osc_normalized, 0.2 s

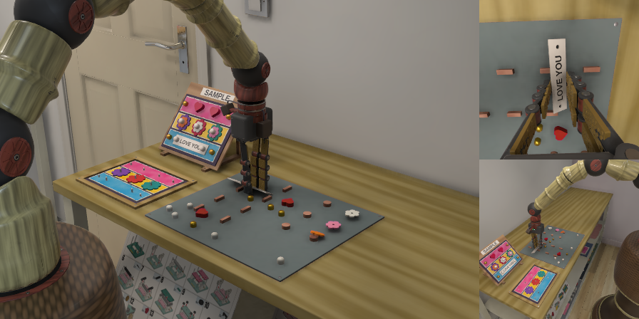R 581 448 20, 0 0 -100, 89 46 0, 25. Base. Camera 83 -966 716, 29 87 -39, 95 -32 -3

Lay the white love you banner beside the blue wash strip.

[0.063, 0.003, 0.002, 0.000, 0.000, 0.000, 0.63, 0.000, 0.000, 0.000]
